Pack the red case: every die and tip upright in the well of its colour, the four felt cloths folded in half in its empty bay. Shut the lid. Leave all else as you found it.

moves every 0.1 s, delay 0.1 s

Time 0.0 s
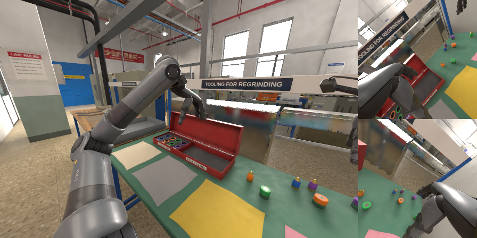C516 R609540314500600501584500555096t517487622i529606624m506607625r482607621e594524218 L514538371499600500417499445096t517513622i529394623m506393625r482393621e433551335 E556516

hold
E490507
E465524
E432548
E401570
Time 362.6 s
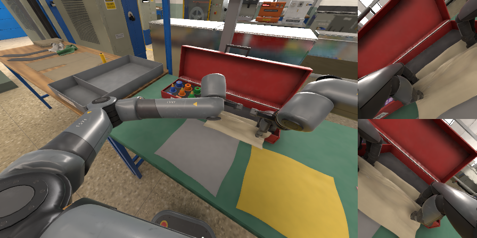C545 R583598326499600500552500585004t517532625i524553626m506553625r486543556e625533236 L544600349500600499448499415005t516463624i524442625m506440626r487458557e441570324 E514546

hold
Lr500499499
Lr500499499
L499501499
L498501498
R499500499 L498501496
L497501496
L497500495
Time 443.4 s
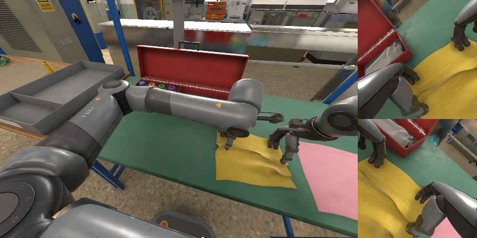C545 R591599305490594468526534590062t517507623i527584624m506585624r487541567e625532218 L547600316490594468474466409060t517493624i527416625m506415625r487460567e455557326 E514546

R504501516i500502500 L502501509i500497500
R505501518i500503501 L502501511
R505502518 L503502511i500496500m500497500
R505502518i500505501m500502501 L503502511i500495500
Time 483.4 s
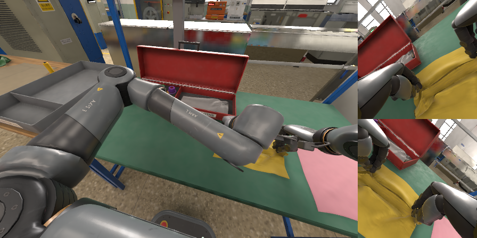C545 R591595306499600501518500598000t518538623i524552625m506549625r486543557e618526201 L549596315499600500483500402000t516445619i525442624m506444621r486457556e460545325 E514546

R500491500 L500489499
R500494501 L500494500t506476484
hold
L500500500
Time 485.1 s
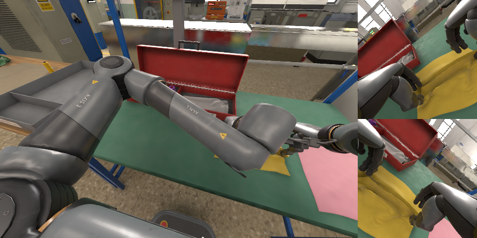C545 R590592305499600501520500598028t517524623i526569624m506569624r487540566e617525200 L548594308499600500481500402018t516471623i525436625m506436625r487460567e461540324 E514546

R498499490500501500500 L498504490500501500500i500501500
R497500488 L499505491t501499501i500501499m500501499
R497502486 L499505492
R497505485 L499506494
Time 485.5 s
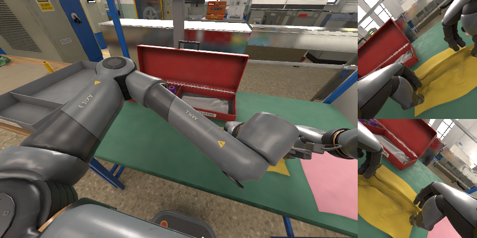C545 R589592300499600501521499598028t517525624i526569624m506569624r487540566e614523194 L548596304499600500480500402016t517470624i525437625m506437625r487460567e463541324 E514546

R497507486500501500500 L499506495500501500500
R497508489 L499507496
R497509491 L499507498
R499509493 L500507499
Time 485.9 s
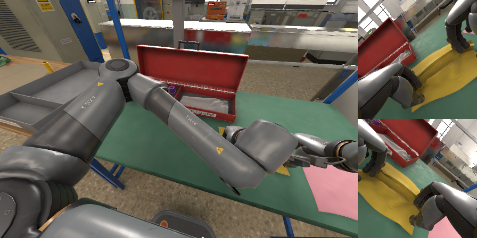C545 R588595295499600501522499598028t517525624i526569624m506569624r487540566e610521190 L547598303499600500479500402015t517469624i525437624m506438624r487460567e463542324 E514546

R499509496 L500507500500501500500
R499509498500501500500 L500506500
R499509499 L500505500
R500507500 L500504500
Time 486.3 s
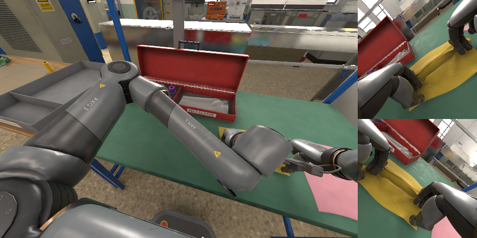C545 R588600293499600501522499597028t517525624i526569624m506569624r487540566e611521191 L547601303499600500478500402015t517469624i525437624m506438624r487460567e463543325 E514546

R500505500500501500500 L500503500
R500503500 L500502500500501500500
hold
hold
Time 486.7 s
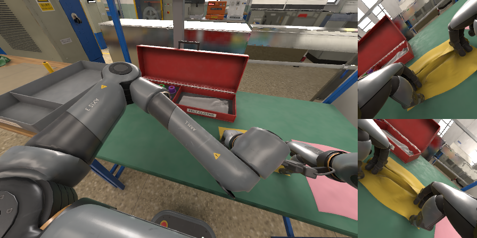C545 R588601293499600501523499597028t517525624i526569624m506569624r487540566e611521192 L547602303499600500477500403015t517469624i525437624m506438624r487460567e463544325 E514546

R500500500
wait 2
L499498500499500500500
L499496499497500501500
L499494498496500501500
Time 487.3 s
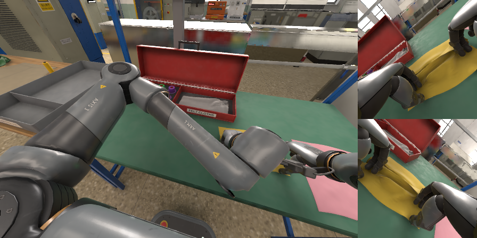C545 R588601294499600501523499597028t517525624i526569624m506569624r487540566e611521192 L547601302499600498477498403015t517469624i525437624m506438624r487460567e463544325 E514546

L499495496497500501500
L499497495497500501500
L498499494497500501500
L498502495496500500500
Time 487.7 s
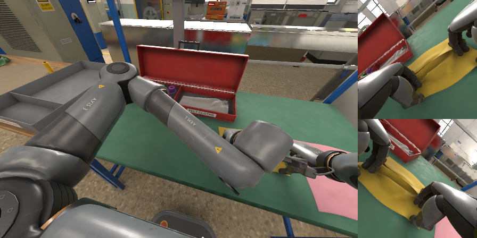C545 R588601294499600501523499597028t517525624i526569624m506569624r487540566e611521192 L546600300497600493477493403015t517469624i525437624m506438624r487460567e462544325 E514546

L499504496497500500500
L499505497498500501500
L499504498
L500503499499500500500
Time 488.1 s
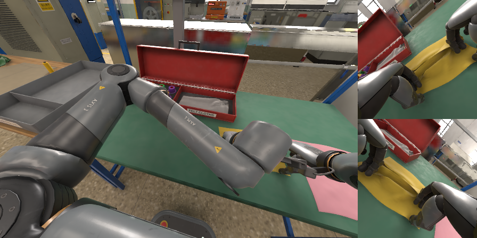C545 R588601294499600501523499597028t517525624i526569624m506569624r487540566e611521192 L546602299497599490478490403015t517469624i525437624m506438624r487460567e462545325 E514546

L500502500
hold
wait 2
L500501500
R500501500 L500502500
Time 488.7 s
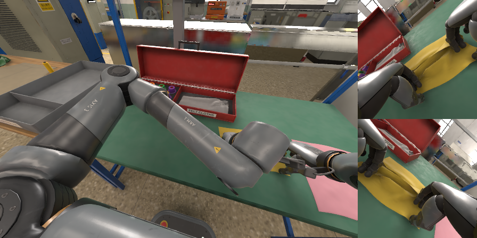C545 R588601294499600501523499597028t517525624i526569624m506569624r487540566e611521192 L546602299497599490478489403015t517469624i525437624m506438624r487460567e462546325 E514546

R500502500 L500502500
R500503500 L500503499
R500503500
R500503500
